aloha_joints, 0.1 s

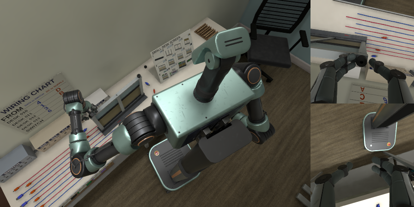R joints -49 9 120 9 -74 -85, 130 -256 84, -5 4 -100, 2 100 4, 45, tips 0 -31 145, 12 30 146, -12 30 146. L joints 0 54 108 56 -99 -52, 412 435 294, 1 -2 -100, -38 92 -3, 31, tips 0 25 145, 12 -23 147, -12 -23 146. Torso joints 878. Base. Camera -123 280 1271, 38 -21 -90, -48 -88 0
[-0.004, 0.939, 1.889, 0.982, -1.735, -0.914, 0.24, 0.000, 0.025, 0.145, 0.012, -0.023, 0.147, -0.012, -0.023, 0.146, -0.848, 0.155, 2.101, 0.155, -1.297, -1.485, 0.35, 0.000, -0.031, 0.145, 0.012, 0.030, 0.146, -0.012, 0.030, 0.146, 0.878, 0.000, 0.000, 0.000]

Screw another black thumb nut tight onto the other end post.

[-0.019, 0.950, 1.904, 0.981, -1.719, -0.404, 0.25, 0.000, 0.024, 0.145, 0.012, -0.024, 0.147, -0.012, -0.023, 0.146, -0.848, 0.155, 2.101, 0.155, -1.297, -1.484, 0.36, 0.000, -0.032, 0.145, 0.012, 0.031, 0.146, -0.012, 0.031, 0.146, 0.878, 0.000, 0.000, 0.000]
